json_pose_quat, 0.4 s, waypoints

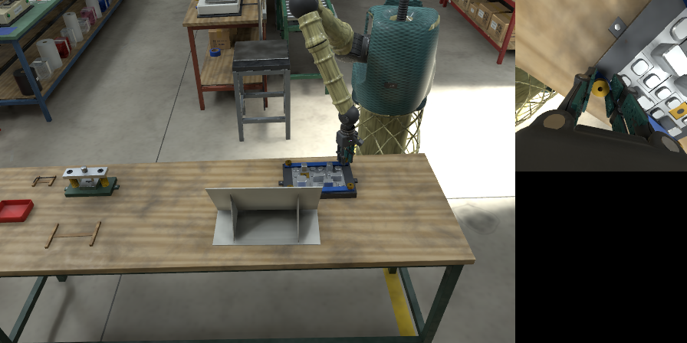R 552 -150 69, 0 1 -100, 67 -74 -1, 27. Base. Camera 2095 -18 1276, -72 -26 -64, -30 95 -5
{"arm": {"position": [0.552, -0.150, 0.069], "rotation": [0.004, -0.934, -0.358, -0.001], "gripper": 0.027}, "base": [0.000, 0.000, 0.000]}

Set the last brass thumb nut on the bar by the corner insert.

{"arm": {"position": [0.552, -0.149, 0.066], "rotation": [0.006, -0.997, 0.082, 0.001], "gripper": 0.021}, "base": [0.000, 0.000, -0.001]}
